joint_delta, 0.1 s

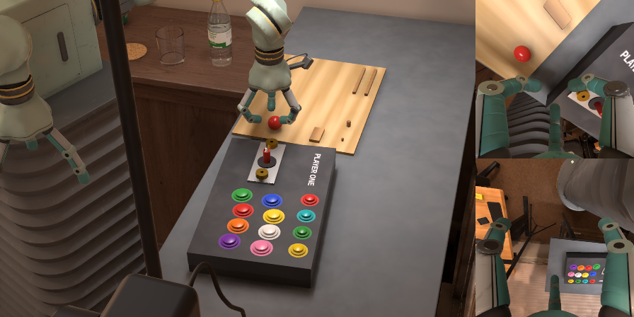R joints 103 42 -72 138 -107 125 146, 305 -168 274, 0 0 -100, 0 100 0, 142, tips 0 -82 147, 71 41 147, -71 41 147. L joints 99 79 -110 129 -125 96 27, 340 382 94, 0 0 -100, 99 12 0, 45, tips 0 31 133, 26 -15 132, -26 -15 132. Torso joints 409. Base. Camera 1208 -625 1022, -55 57 -61, 74 67 -5

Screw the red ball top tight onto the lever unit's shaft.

R500500499500500500499500 L483563498494487495561501t500501500i500500500m500500500 B500500500
